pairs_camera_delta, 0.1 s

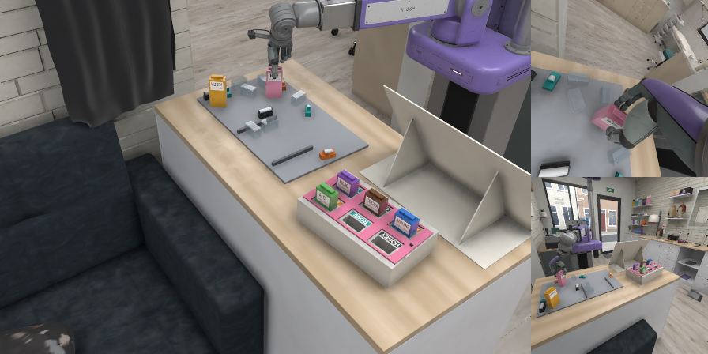R 27 -333 1740, -1 84 54, -3 -54 84, 42, tips 15 19 122, 24 76 123, 6 76 123, -8 31 78, -18 32 70. Base. Camera 1869, 1 -76 -65

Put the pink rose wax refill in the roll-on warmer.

position x=+0 y=+0 z=+0 grip=-7 thumb thumb_x=+0 thumb_y=+4 thumb_z=+0 index index_x=+0 index_y=-8 index_z=+0 middle middle_x=+0 middle_y=-4 middle_z=+0 ring ring_x=+0 ring_y=+0 ring_z=-1 little little_x=+0 little_y=+0 little_z=+0 | base forward=+0 left=+0 turn_left=+0.0
